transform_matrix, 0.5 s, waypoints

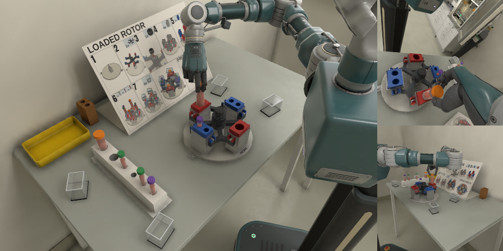R 414 -237 970, -1 0 -100, -25 97 1, 27, tips 16 23 124, 24 65 125, 6 64 126, -10 43 56, -22 42 51. Base. Camera 263 551 1583, 17 -69 -71, -97 -23 -1
matrix: -0.967 -0.254 -0.011 0.414 -0.254 0.967 0.004 -0.237 0.009 0.007 -1.000 0.970; gripper: 0.027; thumb: 0.016 0.023 0.124; index: 0.024 0.065 0.125; middle: 0.006 0.064 0.126; ring: -0.010 0.043 0.056; little: -0.022 0.042 0.051
base: 0.000 0.000 0.000

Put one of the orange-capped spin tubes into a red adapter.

matrix: -0.967 -0.254 -0.009 0.413 -0.254 0.967 0.004 -0.237 0.008 0.006 -1.000 0.920; gripper: 0.012; thumb: 0.017 0.041 0.119; index: 0.023 0.056 0.123; middle: 0.006 0.055 0.122; ring: -0.009 0.041 0.057; little: -0.021 0.040 0.053
base: 0.000 -0.001 0.001
